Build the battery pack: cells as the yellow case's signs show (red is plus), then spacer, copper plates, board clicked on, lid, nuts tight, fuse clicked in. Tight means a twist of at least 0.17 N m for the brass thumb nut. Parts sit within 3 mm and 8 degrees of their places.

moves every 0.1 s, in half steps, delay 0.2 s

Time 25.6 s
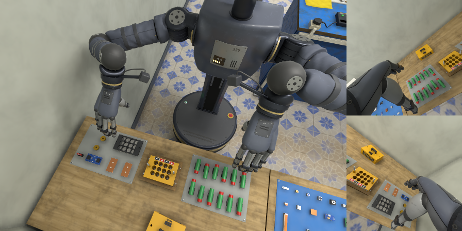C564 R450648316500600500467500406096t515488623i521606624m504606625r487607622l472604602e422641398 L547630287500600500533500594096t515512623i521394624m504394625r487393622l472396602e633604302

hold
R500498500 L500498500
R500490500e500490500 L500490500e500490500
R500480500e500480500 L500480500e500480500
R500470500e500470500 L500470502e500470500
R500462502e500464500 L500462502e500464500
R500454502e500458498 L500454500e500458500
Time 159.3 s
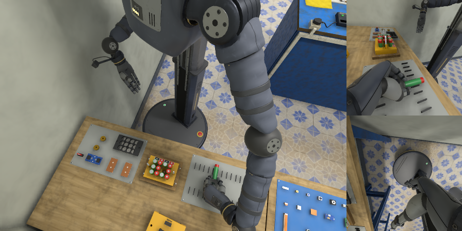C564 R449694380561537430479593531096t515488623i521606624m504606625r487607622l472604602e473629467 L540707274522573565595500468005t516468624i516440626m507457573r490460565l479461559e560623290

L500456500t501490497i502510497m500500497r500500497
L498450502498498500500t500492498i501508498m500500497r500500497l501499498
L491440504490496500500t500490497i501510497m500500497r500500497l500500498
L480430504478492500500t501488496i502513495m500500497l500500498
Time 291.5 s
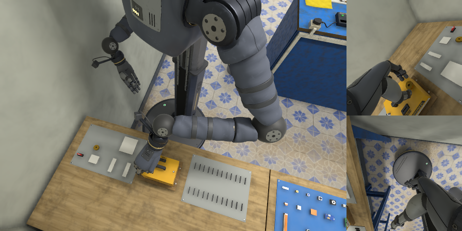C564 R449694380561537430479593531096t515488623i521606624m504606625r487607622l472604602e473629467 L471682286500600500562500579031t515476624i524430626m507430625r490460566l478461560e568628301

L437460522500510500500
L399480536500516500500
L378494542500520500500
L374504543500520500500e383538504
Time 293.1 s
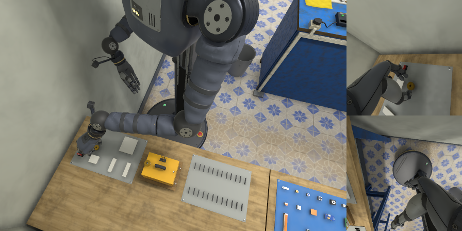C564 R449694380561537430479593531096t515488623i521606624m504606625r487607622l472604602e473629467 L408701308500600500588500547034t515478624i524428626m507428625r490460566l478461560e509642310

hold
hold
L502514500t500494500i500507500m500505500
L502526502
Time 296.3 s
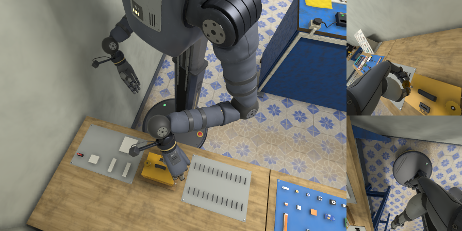C564 R449694380561537430479593531096t515488623i521606624m504606625r487607622l472604602e473629467 L498680278500600500446500584016t514470624i525440626m506438625r490457556l478458551e559643327

Lt501489497m500504499
hold
L500500500
L500508500
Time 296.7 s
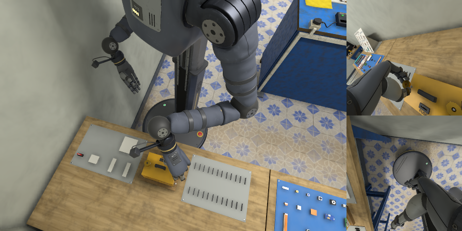C564 R449694380561537430479593531096t515488623i521606624m504606625r487607622l472604602e473629467 L498680278499600500445500584016t515470624i524439626m506438625r490457556l478458551e559643327

L500516502498500502500
L500516502
L500512502
L500510500
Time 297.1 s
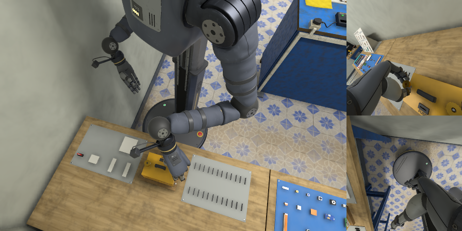C564 R449694380561537430479593531096t515488623i521606624m504606625r487607622l472604602e473629467 L498683278498600499445500584016t515470624i524439626m506438625r490457556l478458551e560643328

L500510500
L500508500
L500508500
Lt501487496
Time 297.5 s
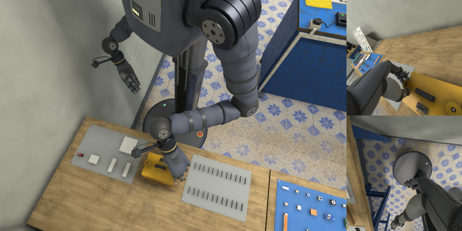C564 R449694380561537430479593531096t515488623i521606624m504606625r487607622l472604602e473629467 L497685278498600499445500584016t515470625i524440626m506438625r490457556l478458551e560643329

Lt501485496i498508497m500504498
Lt502484495i498509497m500505498
hold
L502504500502508500500
L502504498502546498500
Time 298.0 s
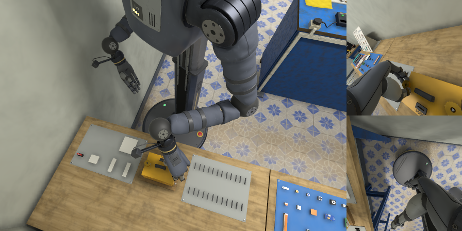C564 R449694380561537430479593531096t515488623i521606624m504606625r487607622l472604602e473629467 L497685278498600499445500584016t515470624i524440626m506439625r490457556l478458551e560643329

L500502498501586496500e594438447
L500502498500608498500
L502504498500614500500
L502502500502614500500e589370403
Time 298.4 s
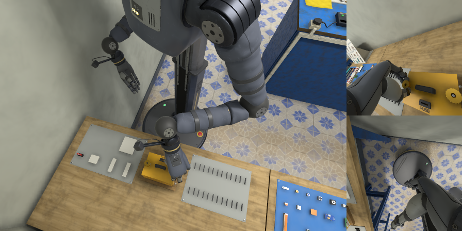C564 R448694380562537430479593531096t515488623i521606624m504606625r487607622l472604602e473629467 L497685278500600500483500599016t515470624i524440626m506439625r490457556l478458551e575632320

L500502500502614500500t500484496m500503499
L500504500502614500500
L500502500502606502500
L502502500500568502500
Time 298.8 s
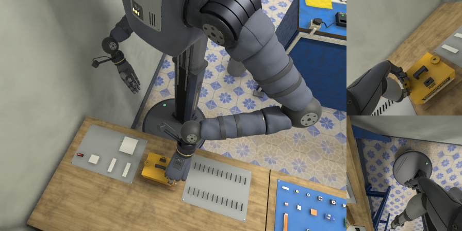C564 R449694380561537430479593531096t515488623i521606624m504606625r487607622l472604602e472629467 L497685278501600500561500579016t516471624i524440626m506439624r490457556l478458551e588605299

L504502497
hold
hold
L500500500
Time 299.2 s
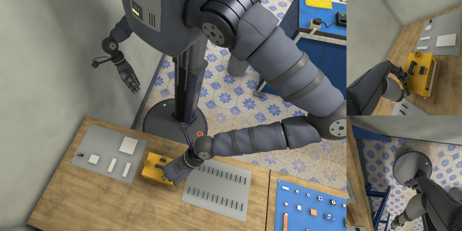C564 R449694380561537430479593531096t515488623i521606624m504606625r487607622l472604602e473629467 L497685278500600500587500549016t515470625i524440626m507439625r490457556l478458551e588596292

hold
hold
hold
L500500500
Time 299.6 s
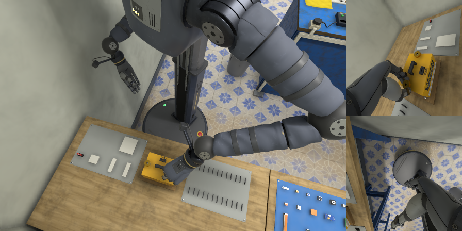C564 R449694380561537430479593531096t515488623i521606624m504606625r487607622l472604602e473629467 L497685278500600500587500549016t515470625i524440626m507439625r490457556l478458551e588596292

Lt500484495i499509497
hold
hold
Lt500485495i498508497
L500502500500494500500t500493498i499504499m500502499
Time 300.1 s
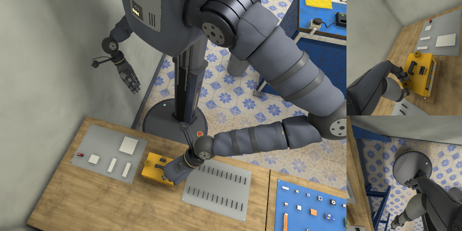C564 R449694380561537430479593531096t515488623i521606624m504606625r487607622l472604602e473629467 L497685278500600500587500549016t514470624i525440626m507438625r490457556l478458551e588596292

L502502498500480500500t500501500i500499500m500501500
L500502498500442500500t500502500i500498500m500499500
L500502498500406500500t501502500i500497500m500497500
L502500500500386500500t501503500i500496500m500496500e470636610
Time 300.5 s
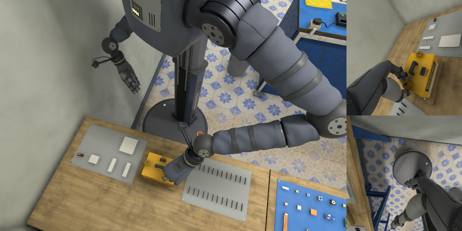C564 R449694380561537430479593531096t515488623i521606624m504606625r487607622l472604602e473629467 L497685278500600500570500572020t514473625i525438626m507437625r490457556l478458551e589602297

L502500500500382498500t501504500i500492500m500495500r500501502l500501501
L498498500500382498500t500502500i499494500r500503504l501503503e407636599
L496500501500382498500r500502506l501502505
L498500500500382498500i499500499r500501504l500501503e369600570
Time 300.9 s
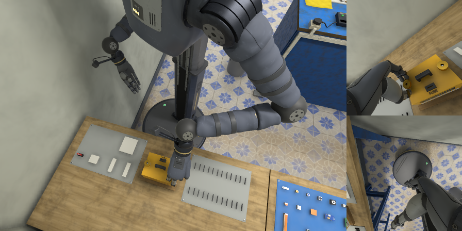C564 R449694380561537430479593531096t515488623i521606624m504606625r487607622l472604602e473629467 L498685277499600501503499600029t515476625i525431626m507432625r490459558l478460552e578630319

L498500500500390498500l500500502
L496500503500430498500r500500502l500500502
Lt500499500
L500500500500496500500r500500502l501500502
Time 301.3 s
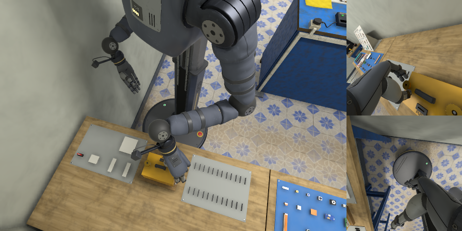C564 R448694380561537430479593531096t515488623i521606624m504606625r487607622l472604602e473629467 L498685278500600500436500577029t515476625i524431625m507432625r490460562l478461556e555645331

Lr500500502l501500502
Lt500495500i500503500m500504500r500500502
Lt500494500m500505500l500500501
L498500498500502500500i500504500m500505500
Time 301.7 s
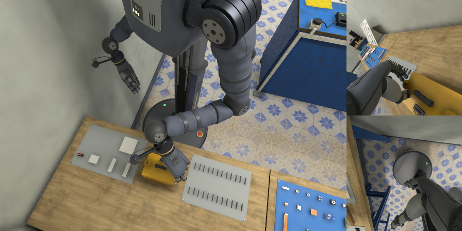C564 R449694380561537430479593531096t515488623i521606624m504606625r487607622l472604602e473629467 L498685278500600500434499575026t515474625i524432625m507433625r490460565l479461559e554646331

L500500498500504500500t500500499i500504500m500505500
Li500504500m499500500
L502500498500504500500t501500500i500504501
L500500500500504500500t501500500i500504500m500499500
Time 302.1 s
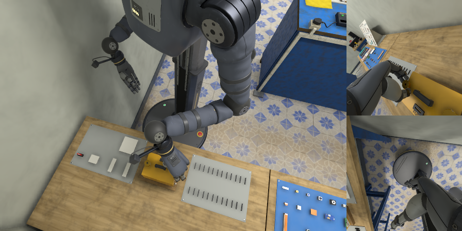C564 R449694380561537430479593531096t515488623i521606624m504606625r487607622l472604602e473629467 L498685278500600500436500577020t514473624i524437625m506437625r490460566l479461559e554645331

L498498500500506500500i500505500
L498500500500516500500t501496499i500502499m500501499
L500500500500554500500t501492499i499504499m500503499r500500499l500500499e566466473
L502500500500594500500r500500497l501500497
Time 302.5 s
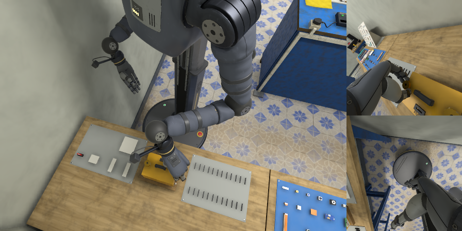C564 R449694380561537430479593531096t515488623i521606624m504606625r487607622l472604602e473629467 L497685277500600500441500581020t515473624i524440626m506437625r490460566l479461559e556645330

L504500499500612500500t500493499i499504499e628408435
L502500500500616502500t499491497i499505498m500502499r500500497l501499497
L502500500500618502500t498490497m500503499r500500497e599370402
L502500500500618500500t498489497i499506498l500500498
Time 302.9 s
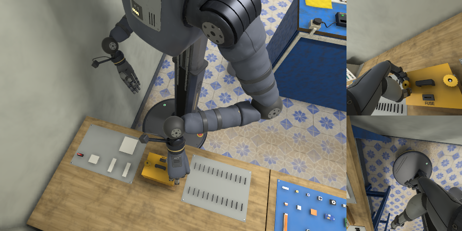C564 R449694380561537430479593531096t515488623i521606624m504606625r487607622l472604602e472629467 L497685277500600500511500599017t517471624i524440626m506438625r490460562l479461556e579628318

L502500500500618500500t498488497i499507498m500504499r500500497l500500498
L502500500500610502500t498487496i499508497m500505498l500499498
L504500497500568502500r500499497l500499498
L504500497500526502500l500499498
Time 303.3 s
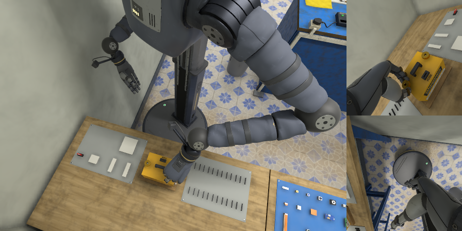C564 R449694380561537430479593531096t515488623i521606624m504606625r487607622l472604602e473629467 L497685278501600500581500558016t516470624i524440625m506438625r490460559l479460553e589600296

hold
Li498507498r499499499l500499499
L502500498500498500500t499491498i499506499m499504499r500499499
L502500498500492500500t500497499i500502499m500502499r501500500
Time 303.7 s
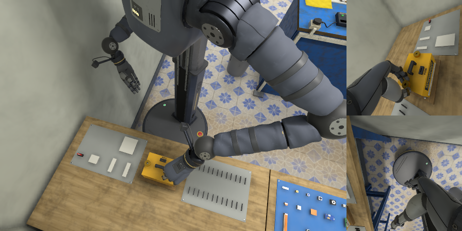C564 R449694380561537430479593531096t515488623i521606624m504606625r487607622l472604602e473629467 L497685278500600500588500548016t515470624i524440625m507438625r490459557l478459551e589596293

L502500498500478500500t500501500i500500499m500499500r500501501l500501501
L502500498500442498500t500502500i500498500m500498500e503558546
L500500498500406498500t500503500i500497500m500497500
L500500498500386500500t500504500i500496500m500496500
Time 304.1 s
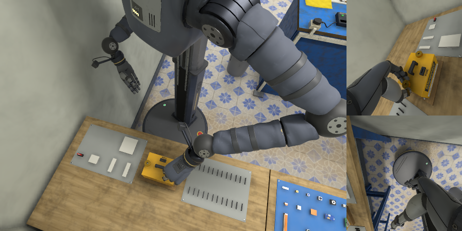C564 R449694380561537430479593531096t515488623i521606624m504606625r487607622l472604602e473629467 L498685278500600500570500572021t515472624i525438626m506436625r490459558l478459552e589602298

L500500500500382500500e438640612
L500498500500382498500t500501500i499496500m500498500r500500502l501501502
L498500500500384498500i499497500m500499500l501501504
L496502501500384498500m500499500r500501505e369600570
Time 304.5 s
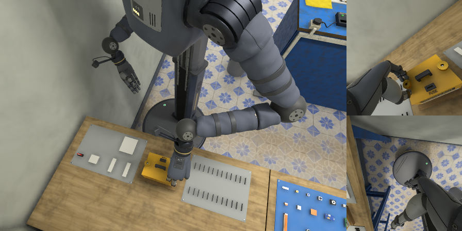C564 R449694380561537430479593531096t515488623i521606624m504606625r487607622l472604602e472629467 L498685277499600501502500600027t515475624i525434625m506433625r490459558l478460553e578630320

L496500501500390498500
L496500501500430498500r500500504l500500502
L496500503500474498500r500499503
Lr500500502l500500502
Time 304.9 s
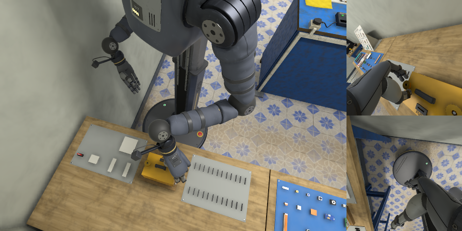C564 R448694380561537430479593531096t515488623i521606624m504606625r487607622l472604602e473629467 L498685278500600500435500576028t515475624i524432625m506432625r490460563l479461557e554645332

Lr500500502
Lt500497500i500504500m500504500l501500502
L500500498t500496500i500505500
L500500498500502500500i500505500m500504500
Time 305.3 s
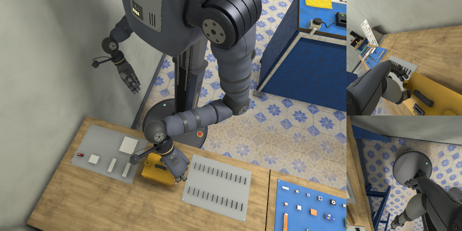C564 R449694380561537430479593531096t515488623i521606624m504606625r487607622l472604602e473629467 L498685278500600500434500575025t515474624i524434625m506434625r490460566l479461559e553646332

L500500498500504500500t500497500i500505500m500505500
Lt500501500i500505500
L500500500500504500500i500505500m500505500
L500500500500504500500t500496499i499501499m500501499
